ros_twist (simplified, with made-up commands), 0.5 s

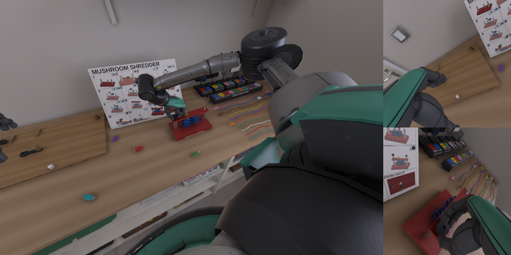R 475 -261 121, 0 0 -100, 8 -100 0, 20, tips 14 30 123, 24 66 125, 6 63 124, -10 40 61, -21 40 55. L 487 189 279, 0 0 -100, -100 0 0, 96, tips 15 12 123, 21 -106 124, 4 -106 125, -13 -107 122, -28 -104 102. Base. Head -37 46. Camera 79 -48 528, 53 -42 -74, -60 -80 2

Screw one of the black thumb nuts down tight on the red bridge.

right_twist: {linear: {x: 0.003, y: 0.008, z: -0.001}, angular: {x: 0.01, y: 0.00, z: -1.99}}
right_gripper: {position: 0.005}
right_thumb: {thumb_x: 0.001, thumb_y: 0.002, thumb_z: -0.001}
right_index: {index_x: -0.002, index_y: -0.003, index_z: -0.001}
right_middle: {middle_x: 0.000, middle_y: -0.002, middle_z: -0.001}
right_ring: {ring_x: 0.000, ring_y: 0.002, ring_z: -0.007}
right_little: {little_x: 0.000, little_y: 0.000, little_z: -0.003}
left_twist: {linear: {x: 0.000, y: 0.000, z: 0.000}, angular: {x: 0.00, y: 0.00, z: 0.00}}
left_gripper: {position: 0.096}
left_thumb: {thumb_x: 0.000, thumb_y: 0.000, thumb_z: 0.000}
left_index: {index_x: 0.000, index_y: 0.000, index_z: 0.000}
left_middle: {middle_x: 0.000, middle_y: 0.000, middle_z: 0.000}
left_ring: {ring_x: 0.000, ring_y: 0.000, ring_z: 0.000}
left_little: {little_x: 0.000, little_y: 0.000, little_z: 0.000}
cmd_vel: {linear: {x: 0.000, y: 0.000}, angular: {z: 0.000}}
head: {pan: 0.00, tilt: 0.00}
